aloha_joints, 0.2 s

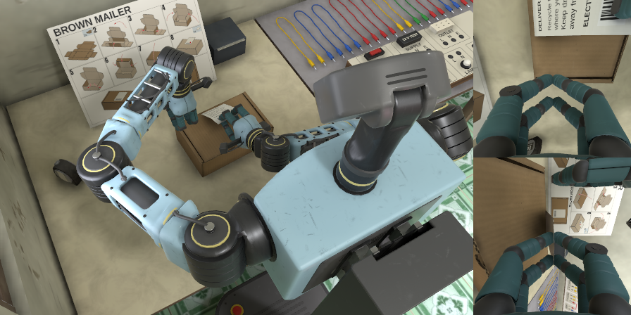R joints 33 23 -79 118 -25 -86 78, 467 -7 139, 90 5 -44, 44 2 90, 0, tips 18 -3 130, 19 8 130, -19 7 130, -19 -4 129. L joints 74 27 -82 82 76 -89 57, 522 105 127, 0 0 -100, -100 -6 0, 0, tips 18 7 130, 19 -6 130, -19 -5 131, -19 8 131. Torso joints 758. Base. Camera -136 338 1098, 43 -27 -86, -48 -88 3
[1.299, 0.467, -1.429, 1.428, 1.325, -1.554, 1.002, 0.00, 0.018, 0.007, 0.130, 0.019, -0.006, 0.130, -0.019, -0.005, 0.131, -0.019, 0.008, 0.131, 0.584, 0.408, -1.380, 2.054, -0.440, -1.505, 1.360, 0.00, 0.018, -0.003, 0.130, 0.019, 0.008, 0.130, -0.019, 0.007, 0.130, -0.019, -0.004, 0.129, 0.758, 0.000, 0.000, 0.000]

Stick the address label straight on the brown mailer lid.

[1.319, 0.280, -1.454, 1.287, 1.320, -1.543, 1.053, 0.00, 0.018, 0.005, 0.129, 0.019, -0.003, 0.129, -0.019, -0.002, 0.129, -0.019, 0.004, 0.129, 0.548, 0.417, -1.414, 2.037, -0.492, -1.490, 1.400, 0.00, 0.018, 0.007, 0.124, 0.019, -0.012, 0.119, -0.019, -0.015, 0.117, -0.019, 0.014, 0.119, 0.758, 0.000, 0.000, 0.000]
